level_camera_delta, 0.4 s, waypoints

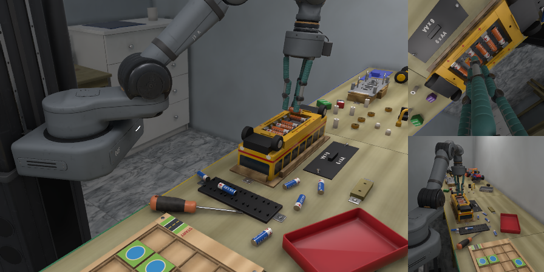R 247 320 882, -9 99 -11, -62 -14 -77, 22. Base. Camera 461, 0 42 91, 100 0 0

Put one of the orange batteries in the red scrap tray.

R503498426500548496478
